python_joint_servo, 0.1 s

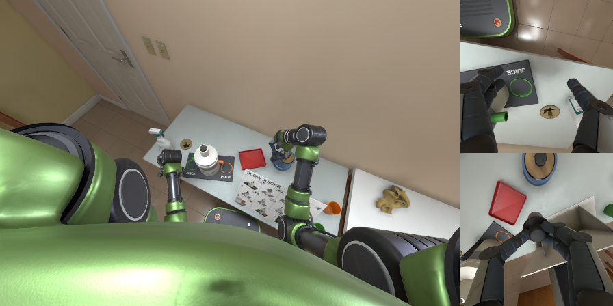R joints -5 2 124 29 -100 140, 463 -139 295, -3 -4 -100, -55 -84 5, 17, tips 0 -18 145, 12 16 146, -12 16 147. L joints 25 -20 115 -34 -73 -120, 319 397 126, 0 0 -100, 15 99 0, 103, tips 0 60 146, 12 -60 147, -12 -60 147. Torso joints 667. Base. Camera 93 13 964, 43 10 -90, 22 -97 0
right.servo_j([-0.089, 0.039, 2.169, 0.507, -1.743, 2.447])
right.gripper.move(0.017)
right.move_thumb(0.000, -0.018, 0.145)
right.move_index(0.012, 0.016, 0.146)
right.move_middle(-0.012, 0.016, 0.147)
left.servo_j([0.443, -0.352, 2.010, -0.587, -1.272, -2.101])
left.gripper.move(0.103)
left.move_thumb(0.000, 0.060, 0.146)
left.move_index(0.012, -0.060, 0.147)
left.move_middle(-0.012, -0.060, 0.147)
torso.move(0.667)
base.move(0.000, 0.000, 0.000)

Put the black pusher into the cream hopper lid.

right.servo_j([-0.102, 0.040, 2.171, 0.498, -1.743, 2.456])
right.gripper.move(0.002)
right.move_thumb(0.000, -0.006, 0.140)
right.move_index(0.012, 0.008, 0.143)
right.move_middle(-0.012, 0.008, 0.144)
left.servo_j([0.457, -0.348, 2.004, -0.579, -1.264, -2.112])
left.gripper.move(0.104)
left.move_thumb(0.000, 0.061, 0.145)
base.move(-0.002, 0.020, 0.002)
